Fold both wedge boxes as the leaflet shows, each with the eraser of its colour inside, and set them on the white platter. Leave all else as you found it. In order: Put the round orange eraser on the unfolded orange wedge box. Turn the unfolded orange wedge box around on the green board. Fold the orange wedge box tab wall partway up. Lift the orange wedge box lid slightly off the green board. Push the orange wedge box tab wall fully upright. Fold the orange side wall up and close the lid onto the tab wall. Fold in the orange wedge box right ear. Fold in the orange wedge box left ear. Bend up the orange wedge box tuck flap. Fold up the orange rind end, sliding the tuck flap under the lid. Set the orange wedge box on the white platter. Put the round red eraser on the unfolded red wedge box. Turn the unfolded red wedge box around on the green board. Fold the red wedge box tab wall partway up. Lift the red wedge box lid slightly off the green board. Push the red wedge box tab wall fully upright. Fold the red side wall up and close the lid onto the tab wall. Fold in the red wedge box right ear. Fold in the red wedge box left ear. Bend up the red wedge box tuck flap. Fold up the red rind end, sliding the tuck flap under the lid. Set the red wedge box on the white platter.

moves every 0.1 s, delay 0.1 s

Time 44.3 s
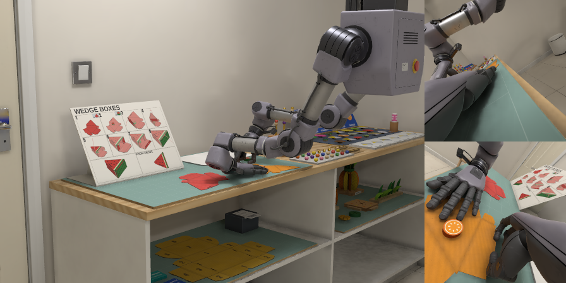C510 R534629819500600500413500450012t515527607i523565609m505544571r489540563l473537557e614573782 L538641777528592527439539431030t556396574i530356596m505346601r480355597l456378586e569584704

Rt501505499m500500497r500500497l500500498
Rm500500497l500500498 Lm500509509r501507508l500500499
R502500498499500499500m500500497r500501497l500501498
R502497498m500500497r500501497l500501498
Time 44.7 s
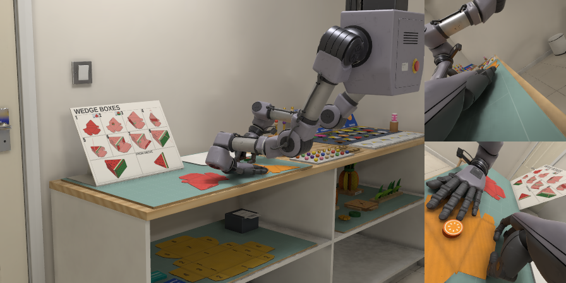C510 R534629819500600500413500450012t515528608i523565609m505544567r489540559l473538554e614573782 L538641777528592528439539431029t556396574i530357597m505346602r480355598l456379587e569584704

R502494498498500498500 Lr501507507l500499498
R502493497497500497500m500501498r500501498l500501498 Lr501506506
R502492497496499497500 L501508497l500499497
R503492496496499498500 Ll500499497
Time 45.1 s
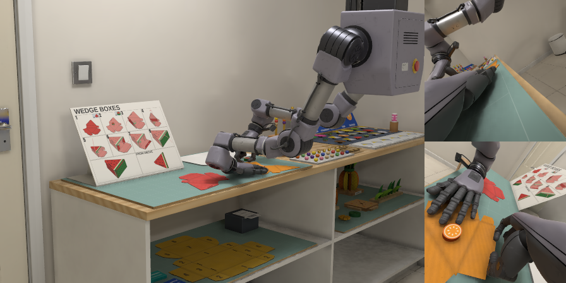C510 R534626819503600497413501451012t515528608i523565609m505544564r488542556l473539552e613572783 L538641777528592528439539431029t556396574i530357597m505347602r480356598l456379587e569584704

R503493496497500498500t502504499i500496499m500500499r500501500l500501500 Ll500498496
R503493496497500497500t501501500i500499500m500499500r500500501l500500501 Ll499498495
R502494497497500498500t500499500i500501500 Ll499497494
R499498501500500500500m500500501r500499500l500499500 Lr501507507l499497494
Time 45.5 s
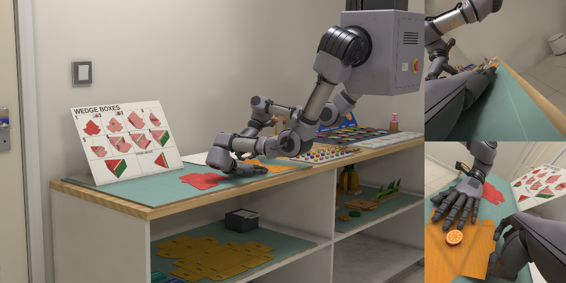C510 R535623818506600493413502450012t515528608i523565610m505544563r488542556l472539552e612571784 L538641777528592528439539431030t556396574i530357597m505346601r480355597l456377585e569584704

R495502507503500502500t500497500i500503500m500500503r500499502l500499502 Li500502502l500500501
R493506508504500504500t500494501i500506500m500500506r500499505l500499504 Ll501503505
R495510507505500504500t500495500m500500506l500499505 Ll500502503
R498513503504500503500m500500506r500499506l500499505 Ll500501502
